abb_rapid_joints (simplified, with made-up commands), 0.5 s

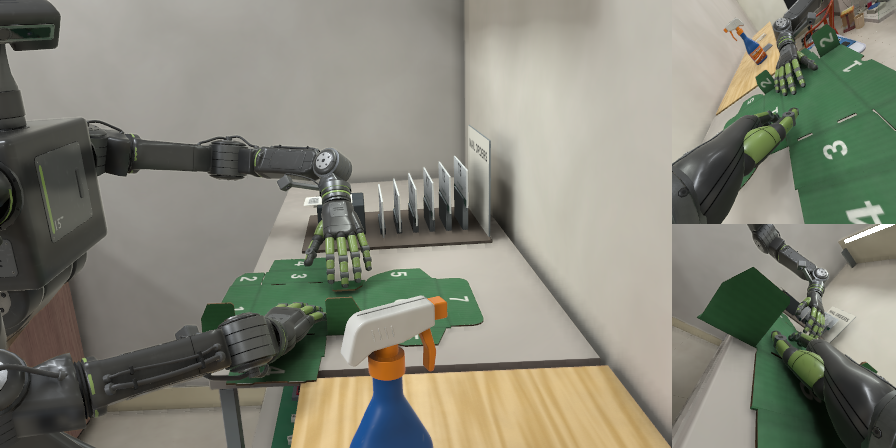R joints 39 49 -50 92 116 -49 -67, 471 -125 780, 9 45 -89, 21 86 46, 32, tips 67 90 85, 32 132 108, 6 141 114, -21 133 109, -47 112 95. L joints 74 35 -75 72 110 -64 -53, 546 108 833, -3 -10 -99, -15 98 -10, 20, tips 69 -87 87, 30 -119 116, 5 -125 124, -19 -120 117, -43 -101 102. Torso joints 329. Base. Camera 606 -1010 1272, -4 96 -29, 100 3 -7
T_ROB_R: MoveAbsJ [39.0,48.6,-50.3,91.7,116.3,-49.4,-67.4], v10, fine, tool0;
T_ROB_R: g_MoveTo 31.9;
T_ROB_R: Set_thumb [67.3,89.6,84.8];
T_ROB_R: Set_index [32.3,131.7,107.7];
T_ROB_R: Set_middle [6.1,141.5,113.6];
T_ROB_R: Set_ring [-20.7,132.9,108.6];
T_ROB_R: Set_little [-46.6,111.5,94.6];
T_ROB_L: MoveAbsJ [73.8,35.2,-75.3,72.3,110.4,-64.3,-53.1], v10, fine, tool0;
T_ROB_L: g_MoveTo 19.7;
T_ROB_L: Set_thumb [68.6,-87.5,86.6];
T_ROB_L: Set_index [30.5,-119.4,115.7];
T_ROB_L: Set_middle [5.4,-125.0,123.5];
T_ROB_L: Set_ring [-19.4,-119.9,117.0];
T_ROB_L: Set_little [-43.3,-101.3,101.6];
Set_torso [329.1];
Set_base [0.0,0.0,0.0];

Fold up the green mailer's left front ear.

T_ROB_R: MoveAbsJ [39.5,48.6,-52.2,91.6,112.9,-48.6,-66.0], v20, fine, tool0;
T_ROB_R: g_MoveTo 36.1;
T_ROB_R: Set_thumb [68.6,79.9,94.0];
T_ROB_R: Set_index [31.6,130.3,108.7];
T_ROB_R: Set_middle [4.3,132.9,119.5];
T_ROB_R: Set_ring [-21.6,127.4,112.4];
T_ROB_L: MoveAbsJ [82.6,39.6,-78.1,72.1,109.0,-75.5,-51.3], v200, fine, tool0;
T_ROB_L: g_MoveTo 20.3;
T_ROB_L: Set_thumb [68.7,-87.5,86.5];
T_ROB_L: Set_index [30.6,-119.2,115.4];
T_ROB_L: Set_middle [5.4,-126.7,123.3];
T_ROB_L: Set_ring [-19.5,-119.9,117.2];
T_ROB_L: Set_little [-43.4,-101.4,101.5];
Set_torso [328.2];
Set_base [0.0,-0.1,0.0];
